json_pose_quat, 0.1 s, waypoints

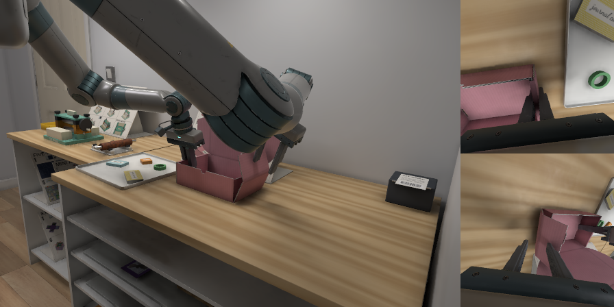R 678 -72 116, 11 46 -88, -30 86 41, 49. L 580 196 19, 25 9 -97, -33 94 0, 9. Base. Camera 104 -730 375, 55 80 -26, 83 -56 4
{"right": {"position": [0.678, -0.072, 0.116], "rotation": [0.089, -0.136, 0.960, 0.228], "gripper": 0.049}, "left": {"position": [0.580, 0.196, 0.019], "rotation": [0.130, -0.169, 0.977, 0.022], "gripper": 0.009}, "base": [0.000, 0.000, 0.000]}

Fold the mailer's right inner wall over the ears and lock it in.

{"right": {"position": [0.664, -0.034, 0.107], "rotation": [0.107, -0.150, 0.971, 0.154], "gripper": 0.070}, "left": {"position": [0.580, 0.196, 0.018], "rotation": [0.130, -0.169, 0.977, 0.025], "gripper": 0.006}}
